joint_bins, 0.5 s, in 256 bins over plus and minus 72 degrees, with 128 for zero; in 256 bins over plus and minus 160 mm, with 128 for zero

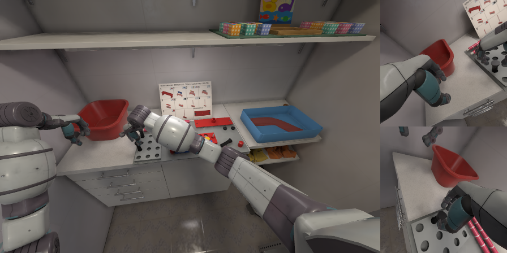R joints 58 5 -59 90 33 -76 23, 659 240 982, -1 0 -100, 75 66 -1, 40, tips 21 28 153, 30 88 154, 6 88 155. L joints 29 29 15 113 33 -102 -1, 616 459 1091, -1 0 -100, -100 1 1, 43, tips 21 -26 153, 30 -89 155, 6 -90 154. Torso joints 564. Base. Head -8 42. Camera 117 -11 1551, 74 -10 -67, -14 -99 0

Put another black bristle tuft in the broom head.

127 128 127 127 127 130 128 86 128 128 128 128 128 128 128 128 128 128 128 128 128 128 128 128 92 128 128 128 128 128 128 128 128 128 128 128 128 128 128 128
